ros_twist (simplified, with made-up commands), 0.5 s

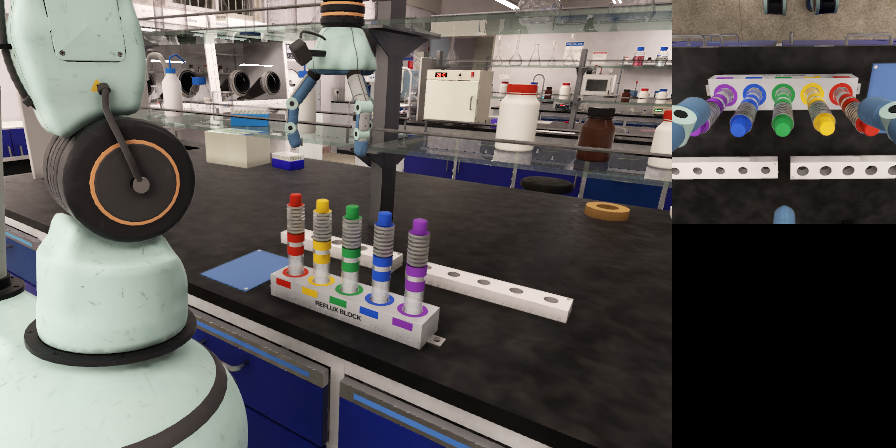R 270 -72 1117, 1 0 -100, 52 86 1, 112, tips 0 -64 147, 55 32 147, -55 32 147. Base. Camera -284 -437 1205, 79 53 -31, 56 -83 2

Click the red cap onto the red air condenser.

finished: true
